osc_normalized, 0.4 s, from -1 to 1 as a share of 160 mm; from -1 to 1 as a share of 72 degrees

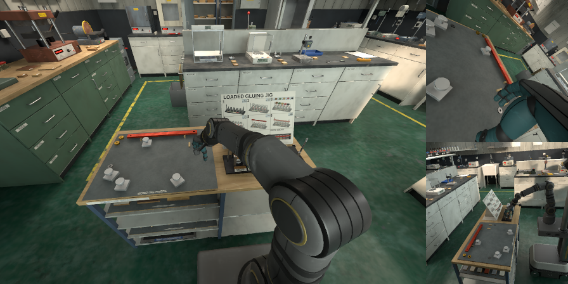R 480 155 163, -1 0 -100, 88 47 -1, 56, tips 12 5 105, 18 73 105, 3 74 105. Base. Camera 23 150 632, 74 -8 -67, -10 -99 0

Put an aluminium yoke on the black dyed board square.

[-0.086, 0.482, -0.274, 0.000, -0.003, 0.079, -0.40, 0.000, 0.000, 0.000, 0.000, 0.000, 0.000, 0.000, 0.000, 0.000, 0.000, 0.000, 0.000]
